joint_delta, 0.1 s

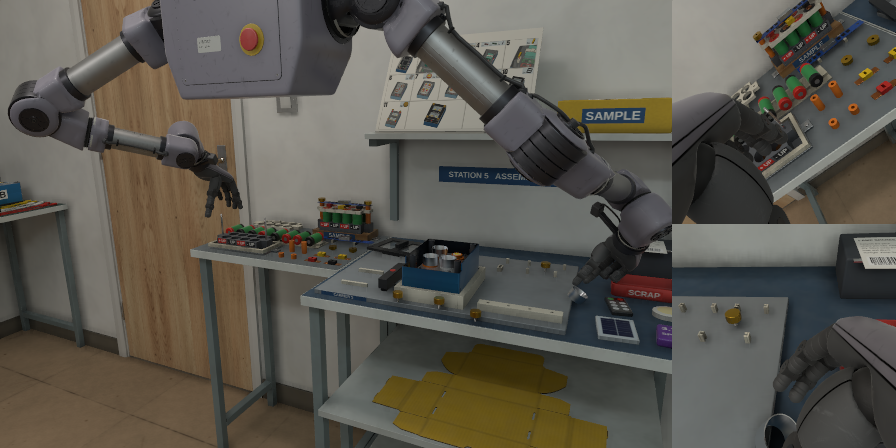R joints 2 46 62 92 -52 -16, 420 -522 61, -1 59 -81, 97 -18 -14, 48, tips 14 16 124, 23 79 126, 5 78 125, -11 40 66, -27 38 59. L joints -53 51 136 0 -46 51, 275 360 178, 0 0 -100, -100 0 0, 96, tips 15 12 123, 26 -105 124, 5 -106 125, -16 -106 122, -40 -102 103. Torso joints 569. Base. Camera -758 -565 451, 85 47 -23, 48 -88 -3

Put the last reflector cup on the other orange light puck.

R504492497480502500501t500500500i500500500m500500501r500500500l500500499 L500502500500500502500t500500500 B500500500
